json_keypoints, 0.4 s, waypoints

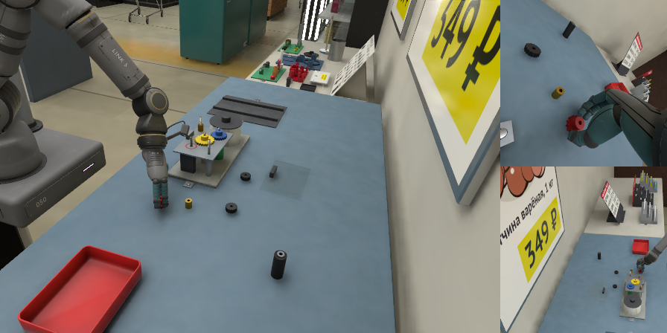R 421 59 21, 0 0 -100, 51 -86 0, 31, tips 12 17 105, 18 61 105, 3 62 106. Base. Camera 759 -486 528, -20 81 -55, 95 29 9
{"arm": {"points": [421.6, 59.0, 140.5, 408.4, 80.9, 20.5, 434.4, 36.5, 20.6], "thumb": [12.5, 17.5, 104.5], "index": [18.3, 61.3, 105.4], "middle": [3.3, 61.7, 105.5]}, "base": [0.0, 0.0, 0.000]}

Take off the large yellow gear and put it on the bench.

{"arm": {"points": [418.7, 68.5, 170.5, 405.4, 90.6, 50.5, 431.6, 45.9, 50.6], "thumb": [12.6, 17.0, 104.5], "index": [17.6, 60.5, 105.4], "middle": [3.3, 60.8, 105.5]}, "base": [0.1, 0.2, 0.000]}
